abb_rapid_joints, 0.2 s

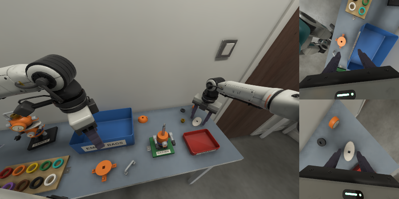R joints 91 17 -114 49 -74 72 62, 612 -187 25, 0 0 -100, -53 -85 0, 64. L joints 95 70 -80 138 -78 99 -150, 299 259 178, 0 0 -100, 61 79 0, 71. Torso joints 350. Base. Head 13 40. Camera 153 19 528, 74 17 -64, 23 -97 0
T_ROB_R: MoveAbsJ [90.5,16.9,-114.0,49.4,-73.5,72.4,61.7], vmax, fine, tool0;
T_ROB_R: g_MoveTo 64.0;
T_ROB_L: MoveAbsJ [95.2,70.4,-80.3,137.8,-78.0,98.6,-149.5], vmax, fine, tool0;
T_ROB_L: g_MoveTo 71.2;
Set_torso [349.7];
Set_base [0.0,0.0,0.0];
Set_head [13.2,40.1];

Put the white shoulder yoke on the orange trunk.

T_ROB_R: MoveAbsJ [89.3,16.4,-114.1,48.4,-73.8,71.5,61.3], vmax, fine, tool0;
